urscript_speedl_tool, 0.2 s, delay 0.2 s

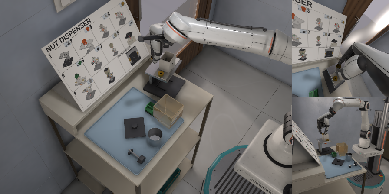R 32 910 872, -11 99 -2, -15 0 99, 7, tips 21 48 176, 22 87 178, 9 64 89, -14 60 80, -31 59 72. Camera 1138, 0 81 59, 100 0 0

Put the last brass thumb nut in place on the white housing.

speedl(in_tool([-0.137, 0.060, -0.047, 0.05, 0.02, -0.69]), a=5)
rq_move(255)
set_thumb([0.000, 0.000, 0.000])
set_index([0.000, 0.000, 0.000])
set_middle([0.000, 0.000, 0.000])
set_ring([0.000, 0.000, 0.000])
set_little([0.000, 0.000, 0.000])
